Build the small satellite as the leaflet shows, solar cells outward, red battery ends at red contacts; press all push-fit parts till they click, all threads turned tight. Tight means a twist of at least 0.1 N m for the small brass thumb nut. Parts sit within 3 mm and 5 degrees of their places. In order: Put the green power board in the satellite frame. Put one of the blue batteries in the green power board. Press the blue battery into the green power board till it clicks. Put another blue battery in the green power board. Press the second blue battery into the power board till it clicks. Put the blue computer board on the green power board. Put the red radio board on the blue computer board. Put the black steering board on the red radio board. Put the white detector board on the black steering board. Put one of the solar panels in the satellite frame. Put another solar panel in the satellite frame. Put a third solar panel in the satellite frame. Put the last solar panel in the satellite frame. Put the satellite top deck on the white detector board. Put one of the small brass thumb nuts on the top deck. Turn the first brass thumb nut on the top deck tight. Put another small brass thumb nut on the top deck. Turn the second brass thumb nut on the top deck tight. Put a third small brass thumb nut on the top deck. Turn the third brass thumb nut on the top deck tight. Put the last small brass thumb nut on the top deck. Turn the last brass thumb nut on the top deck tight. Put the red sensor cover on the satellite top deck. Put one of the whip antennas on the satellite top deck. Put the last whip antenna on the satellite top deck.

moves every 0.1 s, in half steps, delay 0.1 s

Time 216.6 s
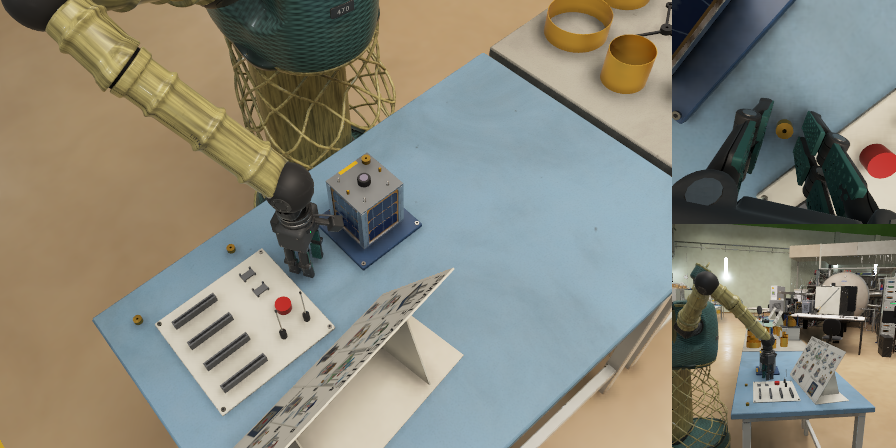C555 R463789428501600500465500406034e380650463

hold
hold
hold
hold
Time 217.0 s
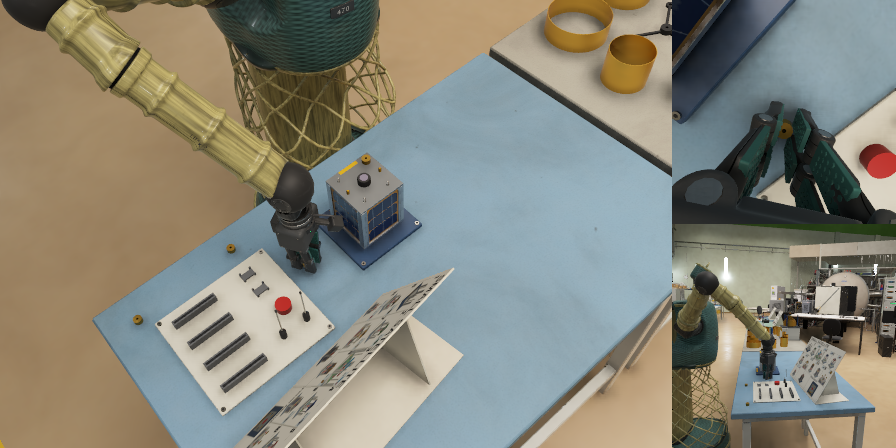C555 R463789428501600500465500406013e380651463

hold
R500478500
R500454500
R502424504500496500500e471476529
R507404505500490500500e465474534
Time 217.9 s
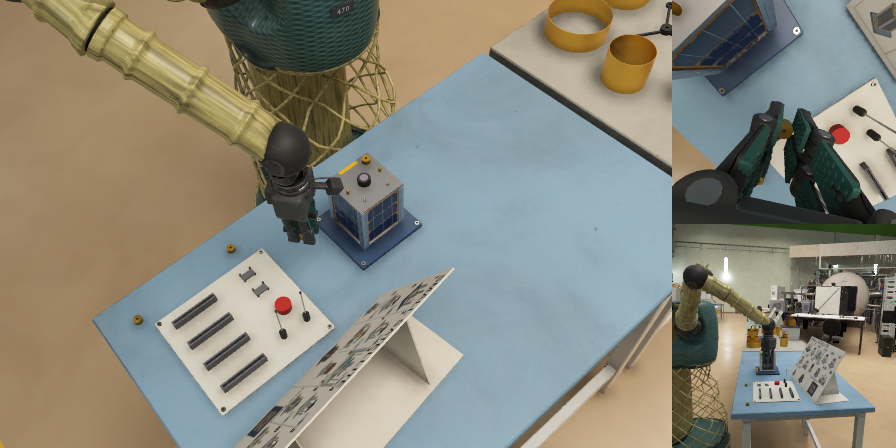C555 R465762429501600500482500402013e371643473

R537450513502422501500e496510492
R537468513502420501500e501516484
R535478512500420500500e504518483
R536480515500422500500e507518483
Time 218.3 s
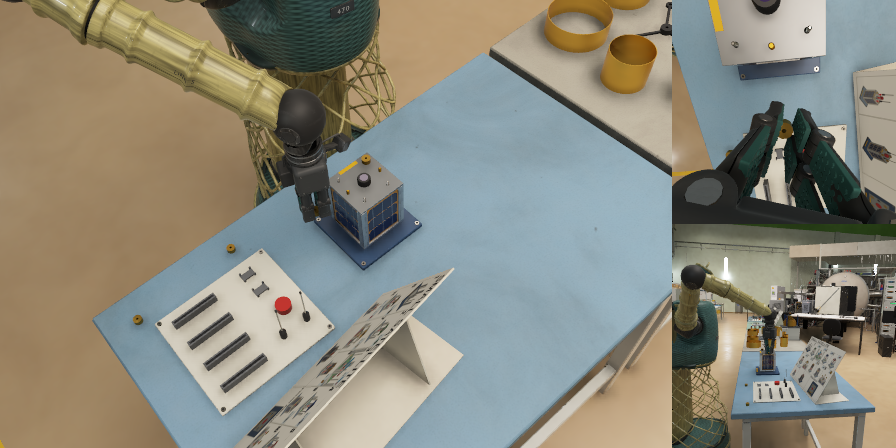C555 R472749432500600500537500407013e369644473

R536478515500422500500e508516484
R536478515500422500500e511512483
R536480515500422500500e513512485
R536480515500422500500e513512485
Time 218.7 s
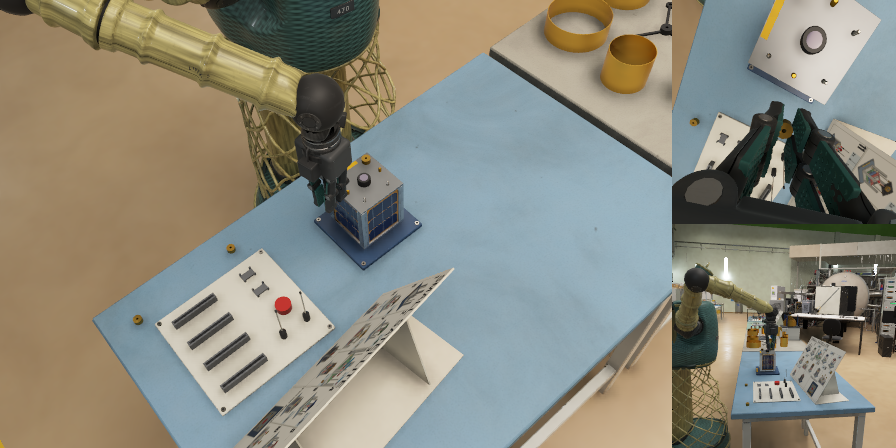C555 R481744435500600500587500450013e372648468

R534480514500424500500e516514484
R535480512500424500500e516512484
R534482514500426500500e516510484
R533488513500430500500e516512484
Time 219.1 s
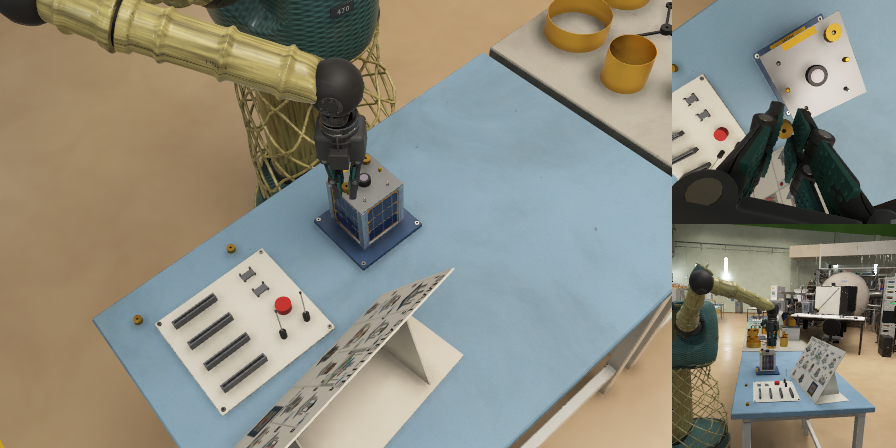C555 R487741438500600500600500498013e375650466

R527516511500440500500
R520544509501454498500
R514550505501474498500
R506542502498490499500
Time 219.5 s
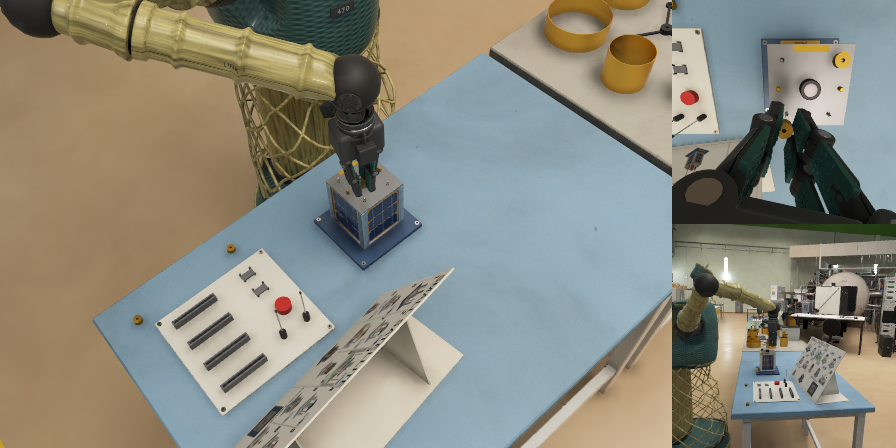C555 R493744440500600500591500542013e379653462

R501522503
hold
R500500500500500500500
hold
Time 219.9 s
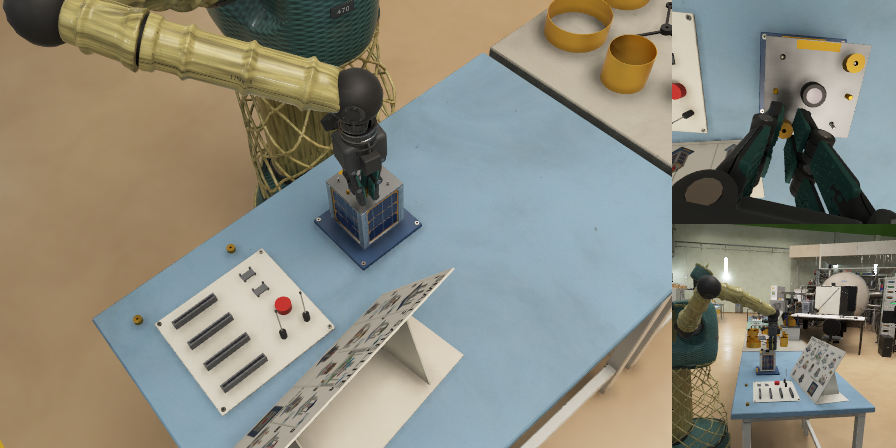C555 R494749440500600500589500546013e381655460

hold
R502500501502500501500
R500500500502498501500
R501504498
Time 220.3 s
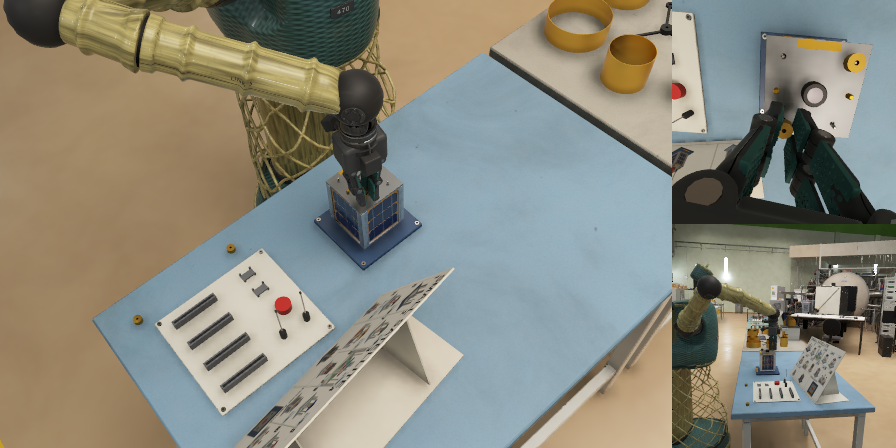C555 R494750440500600500589500546013e381655460

R501510498
R502512501
R501510503
R501510503
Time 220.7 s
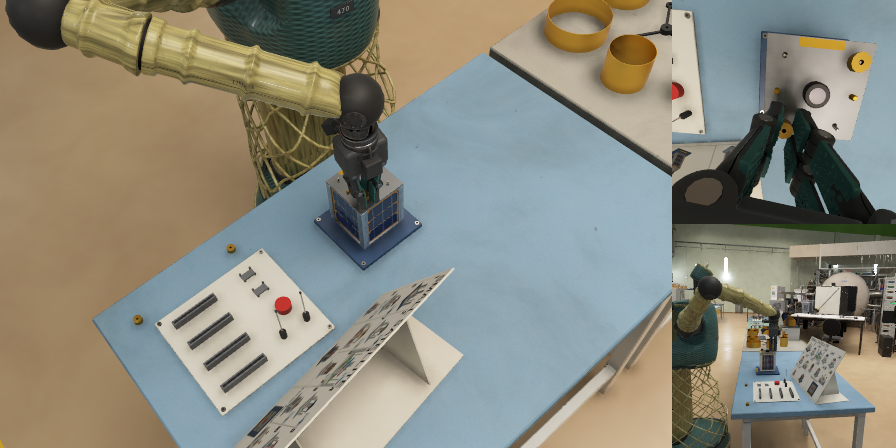C555 R494751440500600501588500547013e382656459

R500510500
hold
hold
R502504501500544500500e505492503
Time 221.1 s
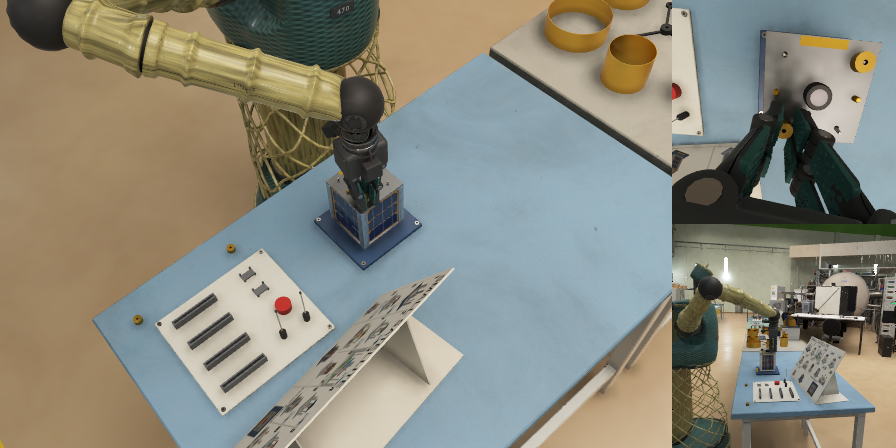C555 R494753440500600501588500547013e382656459

R502506501500590500500
R502506501500608500500e517468514
R502506501502610501500
R500506500502610501500e522462517
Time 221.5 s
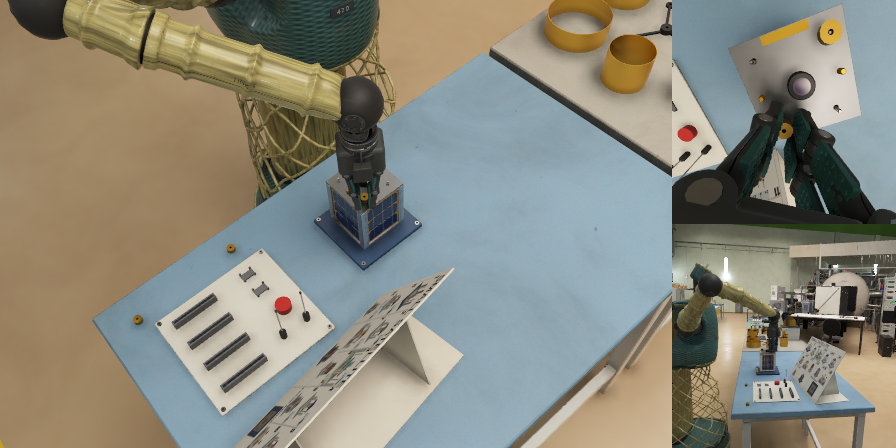C555 R494753440500600500600500497013e384652461

R500506500502610501500
R500506500501610503500e531456521
R500506500501612503500
R500506500499614502500e539450529
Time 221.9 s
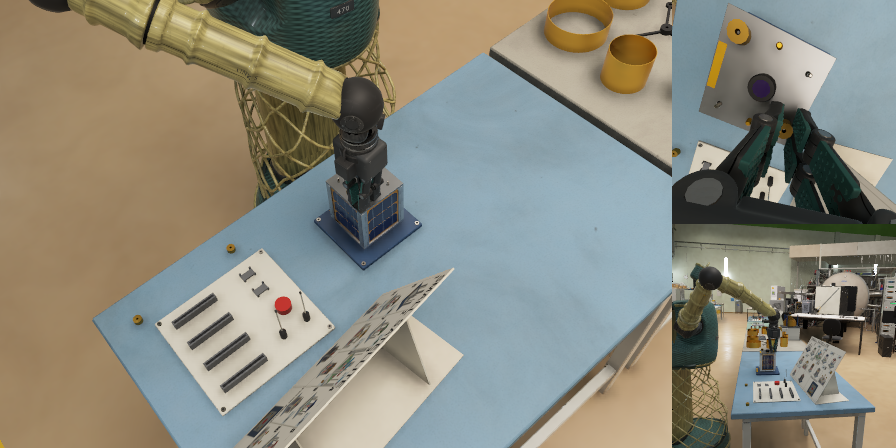C555 R494753440500600501558501419013e391640467

R500506500499614502500
R500506500502616501500
R500506500502618501500e556444538
R500506500501618503500e562446540
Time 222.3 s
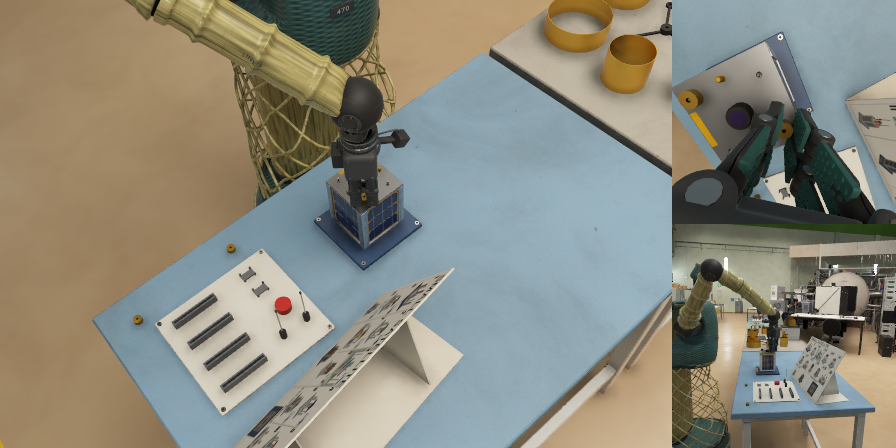C555 R494753440501600501488501401013e397631473

R500506500501620503500
R500506500501620503500e577446550
R500506500501620503500
R500506500501622503500e588452553
